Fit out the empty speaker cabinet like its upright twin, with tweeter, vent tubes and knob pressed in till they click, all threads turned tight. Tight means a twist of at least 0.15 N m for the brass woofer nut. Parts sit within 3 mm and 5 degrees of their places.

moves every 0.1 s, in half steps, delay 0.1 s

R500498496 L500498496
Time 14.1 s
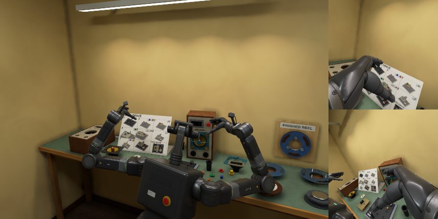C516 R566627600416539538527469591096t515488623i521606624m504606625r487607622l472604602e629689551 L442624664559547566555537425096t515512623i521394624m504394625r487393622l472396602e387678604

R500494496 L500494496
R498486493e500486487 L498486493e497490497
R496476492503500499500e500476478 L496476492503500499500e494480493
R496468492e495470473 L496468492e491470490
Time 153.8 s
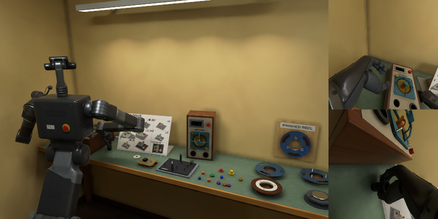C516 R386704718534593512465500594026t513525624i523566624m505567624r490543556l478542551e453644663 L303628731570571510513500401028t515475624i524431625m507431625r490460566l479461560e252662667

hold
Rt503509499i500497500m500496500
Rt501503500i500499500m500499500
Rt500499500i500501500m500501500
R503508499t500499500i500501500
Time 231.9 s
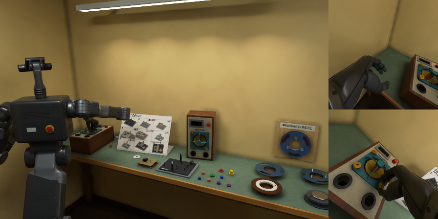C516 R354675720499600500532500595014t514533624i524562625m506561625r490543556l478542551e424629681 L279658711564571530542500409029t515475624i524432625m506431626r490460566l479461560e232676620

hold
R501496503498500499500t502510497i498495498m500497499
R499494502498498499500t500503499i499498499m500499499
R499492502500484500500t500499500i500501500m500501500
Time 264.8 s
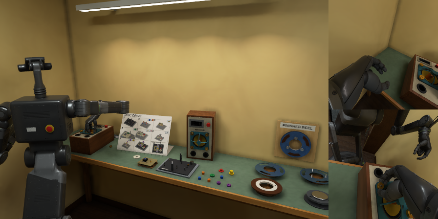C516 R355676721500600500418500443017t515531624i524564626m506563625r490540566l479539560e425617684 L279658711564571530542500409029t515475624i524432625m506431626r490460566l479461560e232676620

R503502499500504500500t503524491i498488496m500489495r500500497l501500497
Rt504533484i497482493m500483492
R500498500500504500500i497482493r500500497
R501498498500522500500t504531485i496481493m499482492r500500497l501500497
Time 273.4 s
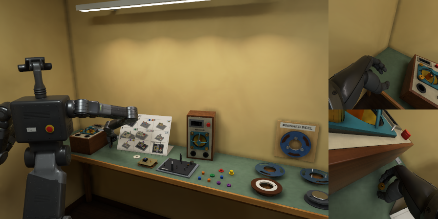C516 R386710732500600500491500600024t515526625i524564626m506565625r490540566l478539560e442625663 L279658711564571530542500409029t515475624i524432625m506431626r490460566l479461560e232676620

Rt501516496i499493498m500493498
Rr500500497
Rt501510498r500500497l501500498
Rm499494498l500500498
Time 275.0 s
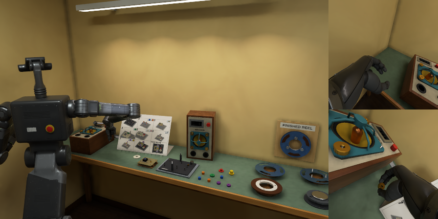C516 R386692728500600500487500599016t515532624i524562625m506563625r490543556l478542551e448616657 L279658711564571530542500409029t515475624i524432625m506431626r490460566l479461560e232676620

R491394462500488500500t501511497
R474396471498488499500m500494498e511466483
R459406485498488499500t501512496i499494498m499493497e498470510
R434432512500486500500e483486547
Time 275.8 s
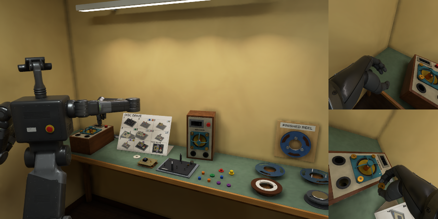C516 R369661726500600500469500595014t515533623i523561625m506563625r490543556l478542551e445607663 L279658711564571530542500409029t515475624i524432625m506431626r490460566l479461560e232676620

R486534584502490501500t500509497i499495498
R497540559502494501500t500512497m500494498
R502540529i499495499m500493498
R501526509
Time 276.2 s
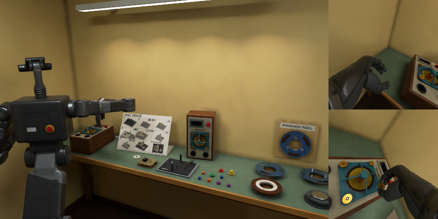C516 R364668743500600499462501592015t515532624i523561625m506563625r490543556l478542551e437611674 L279658711564571530542500409029t515475624i524432625m506431626r490460566l479461560e232676620

Rt500508497i500497499m500495498
Rt500508498
hold
R500498500
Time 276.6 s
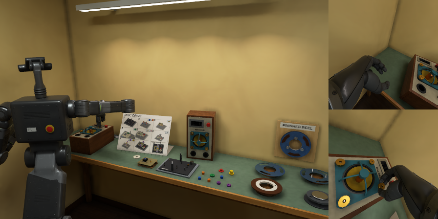C516 R364672744500600500462500592015t515532624i524561625m506563625r490543556l478542551e436613675 L279658711564571530542500409029t515475624i524432625m506431626r490460566l479461560e232676620

R502504501
R501512503500498500500
R499516502
R498516499
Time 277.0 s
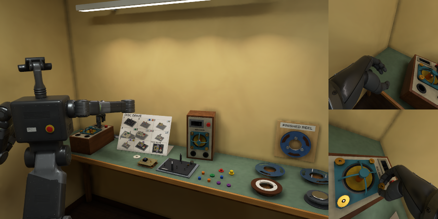C516 R364673745500600500461500592015t515532624i524561625m506563625r490543556l478542551e436613675 L279658711564571530542500409029t515475624i524432625m506431626r490460566l479461560e232676620

Rt501510497
hold
R502500501
Rt500508497
Rt500510497i499496499m500494498
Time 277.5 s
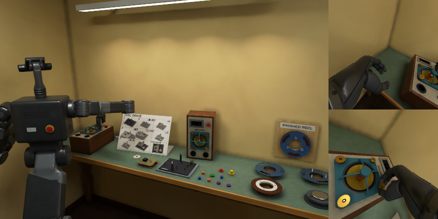C516 R364676745500600500461500592015t515532624i524561625m506563625r490543556l478542551e436614675 L279658711564571530542500409029t515475624i524432625m506431626r490460566l479461560e232676620

Rt500511496i499495499
R500500500500508500500t500513496m500493497
R500500500500542500500
R500500500500582500500
R500500500500606500500
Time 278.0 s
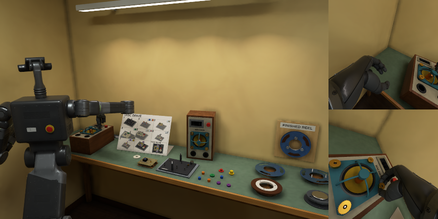C516 R364676745500600500480500598014t515533624i524561625m506563625r490543556l478542551e435615676 L279658711564571530542500409029t515475624i524432625m506431626r490460566l479461560e232676620

R498500499500612500500
R499500502500614500500e419526557
R500500500500614500500
R500498500498578499500
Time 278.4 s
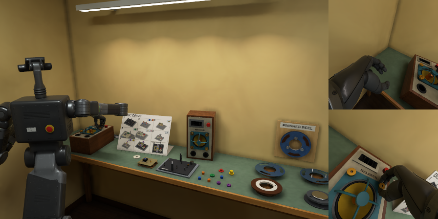C516 R364676745499600501557500582014t515532624i524560625m506563625r490543556l478542551e422621685 L279658711564571530542500409029t515475624i524432625m506431626r490460566l479461560e232676620

R499500497498534499500
hold
Rt503513496
Rt502511497i499496499m500493498
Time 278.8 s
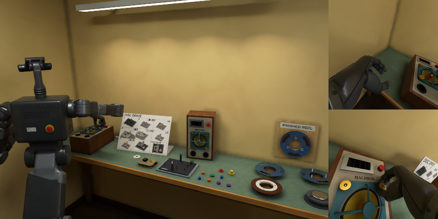C516 R364676745500600500576500565014t514533624i524561625m506563625r490543556l478542551e414624690 L279658711564571530542500409029t515475624i524432625m506431626r490460566l479461560e232676620

R501498498t501504499i499498499m500497499
R501494498t499500500i500500499m500501500
R501492496500488500500t499499500i500501500m500501500
R501490496500470500500t499498500i500502500m500502500
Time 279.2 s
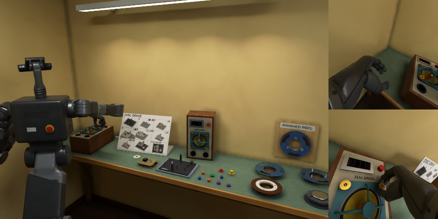C516 R364675745500600500575500566017t515532624i524562625m506565625r490543556l478542551e414624690 L279658711564571530542500409029t515475624i524432625m506431626r490460566l479461560e232676620

R503490497500440500500t499498500i500502500m500502500e550478476
R503492497500410500500t500496500i500503500m500503500e571472458
R503496497502394501500t500497500m500501500e580470447
R503498499502390501500i500503500m500501500r500499502l500499501
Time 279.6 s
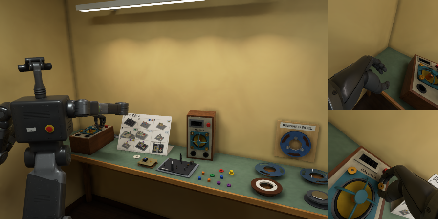C516 R364674745500600499534501594023t514528624i524565625m506567625r490543556l478542551e423620685 L279658711564571530542500409029t515475624i524432625m506431626r490460566l479461560e232676620

R501498498502396501500t501498500r500497503l500500503
R500494500502404501500i500502500r500498506l500499504e540468466
R500496500500412500500r500499504l501497504
R501496503500420500500m500501500l501498505
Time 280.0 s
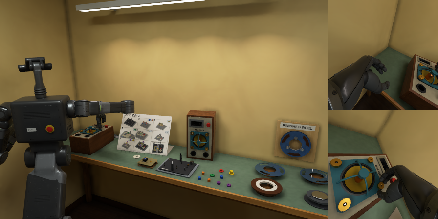C516 R365674744501600499456501590027t515526624i524568625m506568625r490540561l478540555e436613675 L279658711564571530542500409029t515475624i524432625m506431626r490460566l479461560e232676620

R501496503501426503500r500501504
R501498503501428503500
R501498503500426500500r500500502l500500502
R498498499500426500500r500500502e480506520
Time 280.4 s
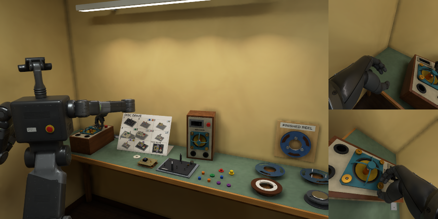C516 R365674745500600500420500560027t515526624i524568625m506569625r490541564l478539558e436612675 L279658711564571530542500409029t515475624i524432625m506431626r490460566l479461560e232676620

R498498499500422500500r500499501
R497498501502410501500r500499501
R498500499500398500500
R498498499501394498500e417506563
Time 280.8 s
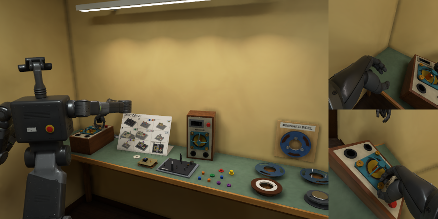C516 R365674745500600500400500503027t515526624i524568625m506569625r490540566l478539560e429615681 L279658711564571530542500409029t515475624i524432625m506431626r490460566l479461560e232676620

R496498500501388498500
R496496500501390498500
R496498499501404498500t500503500i500497500m500496500
R501500498501444498500t500504500i500496500m500495500
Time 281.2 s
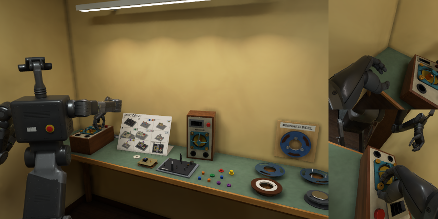C516 R364674745499600500427499431027t515526624i524568625m506569625r490540566l478539560e410616694 L279659711564571530542500409029t515475624i524432625m506431626r490460566l479461560e232676620

R503502499m500495500
R505502498t500503500i500496500m500495500
R503502499501500498500t500503500i500496500m500495500
R501502498501502498500i500496500m500501500
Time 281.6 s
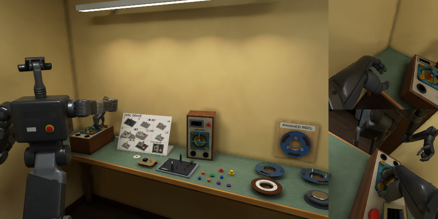C516 R364675745499600500439500421018t515530624i524563625m506563626r490540566l478539560e402616697 L279658711564571530542500409029t515475624i524432625m506431626r490460566l479461560e232676620

R500500500501516498500t500499500i499500500m500498499e517494494
R503500499500558500500t501505498i499498499m500496498r500500499l501500499
R503500499500596500500t501511497i499495498m499492497r500500497l501500497
R505498498501614503500t501514496i499492498m499491497e614504436
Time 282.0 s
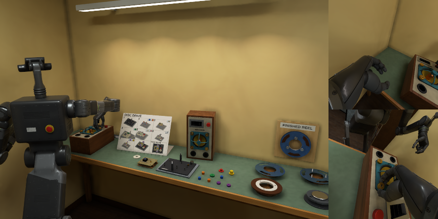C516 R364675745501600500414501448016t515532623i524562625m506563625r490540565l479539559e413617692 L279659711564571530542500409029t515475624i524432625m506431626r490460566l479461560e232676620

R503496497501612503500r500500497
R501496496501608503500r500500497l501500497
R501496498501602503500e570474445
R501496498502590501500r500500497
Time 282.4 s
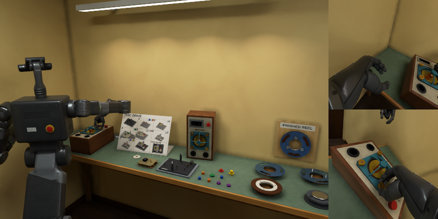C516 R365675745501600499401501515014t514533623i524562625m506562625r491540561l479539556e428616682 L279658711564571530542500409029t515475624i524432625m506431626r490460566l479461560e232676620

R501496498502576501500r500500497l500500498
R501496498501568503500
R499496497501568503500t502509497m500493497r499501498l500501498e512470492
R499496497500566500500t502506498i498494498m500495498
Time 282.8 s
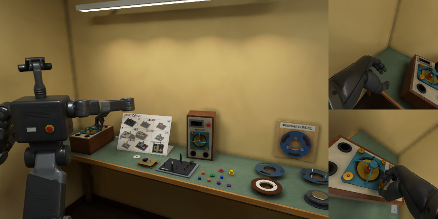C516 R365675745500600500424500565014t515533623i524562625m506562625r491540558l479539553e436610676 L279658711564571530542500409029t515475624i524432625m506431626r490460566l479461560e232676620

R499496497500566500500t502508498m500494498
R499498497500568500500t501510497i498493497m500493497r500501499l500501499
R499496497500578500500t501511497i498492497
R498496499500588500500r500501499e470514529
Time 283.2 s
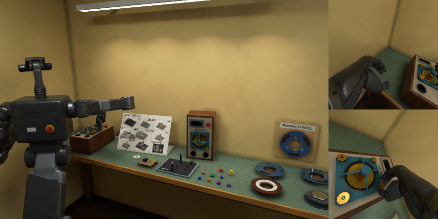C516 R364675745500600499471501596014t515533623i524562625m506562625r490541557l479541552e435609677 L279658711564571530542500409029t515475624i524432625m506431626r490460566l479461560e232676620

R498496499502598501500r500501499l500501499
R498496499502608501500t501509497i499493498m500494497e437514553
R498496499500614500500t501508498i499494498m500495498r500502499
R498496499500614500500
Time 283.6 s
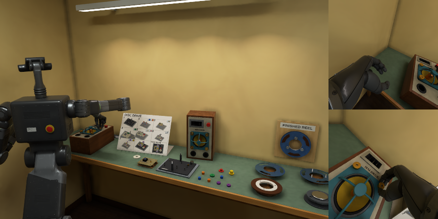C516 R364675745500600500536500593014t515532624i524562625m506561625r490542556l478542551e427611684 L279658711564571530542500409029t515475624i524432625m506431626r490460566l479461560e232676620

R498496499500586500500t501510497
R499496497498542499500t502512496i499494498m500494497
Rt502513496m500493497
R501496498t502507498i499495499m501495498
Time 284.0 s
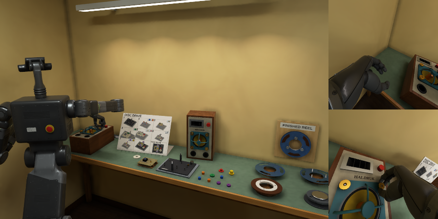C516 R364675745500600500576500565014t514533624i524562625m506561625r490543556l478542551e415616691 L279658711564571530542500409029t515475624i524432625m506431626r490460566l479461560e232676620

hold
R501494498t501503499i499498499m500498499
R501492498t500501500i500500499m499500500
R499492497502490501500t499500500i500501500m499501500
R499490497502476501500t500499500i500502500m500502500e518486492
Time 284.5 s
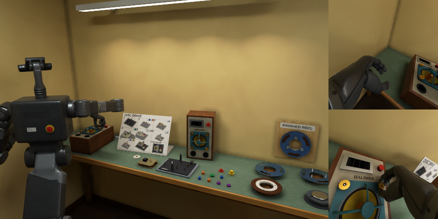C516 R364675745500600500575500566016t514531624i524563625m506562625r490543556l478542551e415615691 L279658711564571530542500409029t515475624i524432625m506431626r490460566l479461560e232676620

R501494498500448500500t500498499i500502500m500502499e540480479
R501496498500416500500t500497500i500503500m500503500
R503500497500396500500t500497500m500503500
R503498497500392500500t500497500i500503500m500504500r500498504l500498504e572480444
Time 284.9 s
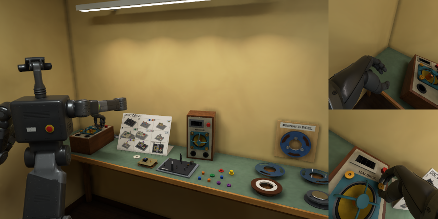C516 R364674745500600500546500589020t514529623i524565625m506564625r490543556l478542551e422612687 L279658711564571530542500409029t515475624i524432625m506431626r490460566l479461560e232676620

R503498497500396500500t501497500l500499503
R501498496500406500500t501498501m501502500r500498507l501498506e542474462
R501498498502414501500
R500498500502422501500l500500503
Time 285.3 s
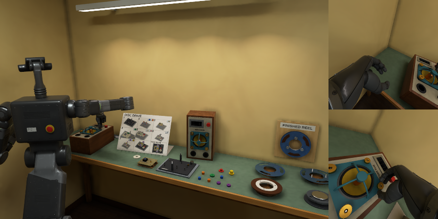C516 R365674744501600499475501597027t515526624i524568625m506568625r490541560l478540554e434608677 L280658711564571530542500409029t515475624i524432625m506431626r490460566l479461560e232676620

R501498503500432500500r500500502l500500502
R501498503500436500500r500500502l500500502
R499498502500434500500
R500500500500432500500r500500502
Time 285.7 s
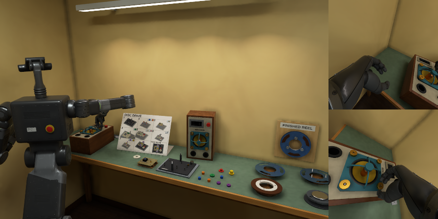C516 R365674745501600500425501567028t515526625i524568625m507568625r490541565l478539559e436606676 L279658711564571530542500409029t515475624i524432625m506431626r490460566l479461560e232676620

R498498499500432500500
R499500497500424500500
R498498499500410500500
R498498499500398500500
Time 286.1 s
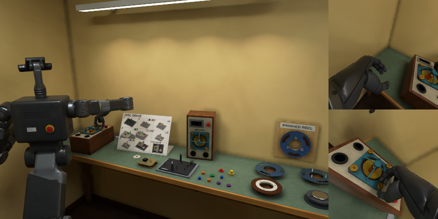C516 R365674745501600500402501520028t515526625i524568625m507568625r490541566l479539559e429612682 L279658711564571530542500409029t515475624i524432625m506431626r490460566l479461560e232676620

R497498501500392500500
R497500501501390498500
R498498499501388498500
R496498499501404498500t500505500i499497501m500496500e398490550
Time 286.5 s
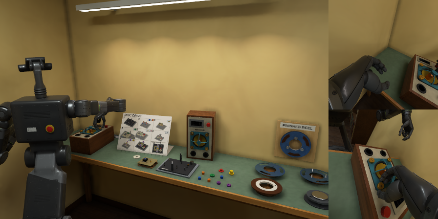C516 R365674745500600500411500454028t515526625i524568625m507568625r490541566l479539559e416615691 L279658711564571530542500409029t515475624i524432625m506431626r490460566l479461560e232676620

R499500497501446498500t500506500i499492501m500495500
R503502499i500496500m500495500
R505502498t500505500i500494500m500495500
R503502499t500501499i500497499m500499500
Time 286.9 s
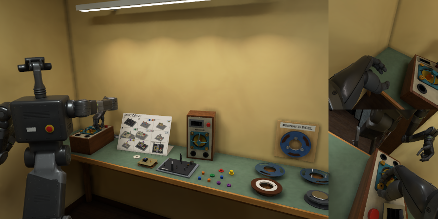C516 R364675745499600500439500420018t515530625i524563626m507564625r490541566l479539559e402614697 L279658711564571530542500409029t515475624i524432625m506431626r490460566l479461560e232676620

R501502498501502498500t501506498i499495499m500498499r500500499
R500502500501520498500t501511497i499493498m499495498r500500497l500500498
R502500501500562500500t502516495i498491497m499493497l501500497
R503500499499598502500r500500497e599504452
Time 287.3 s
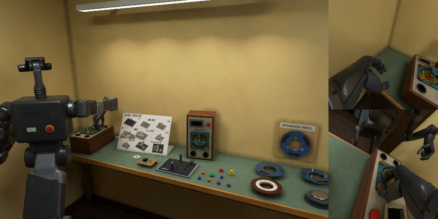C516 R364675745500600500431501428015t515532624i524561626m506563625r490541564l478539558e408615695 L279658711564571530542500409029t515475624i524432625m506431626r490460566l479461560e232676620

R503498497501614503500m500493497r500500497l501501498
R503498497502612501500t502513496l500500498
R501498498501606503500r500500497l500500498e582486441
R500498500501600503500l500500498e566468448
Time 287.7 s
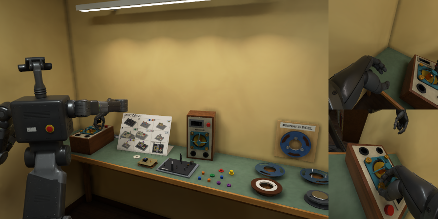C516 R365675745501600500401501488014t514534624i524562626m506563625r491541561l479540555e424614685 L279658711564571530542500409029t515475624i524432625m506431626r490460566l479461560e232676620

R500498500502586501500r499500497l500501498
R501498498502574501500
R500498500501568503500r500501498l500501498
R500498500499564502500e509470493
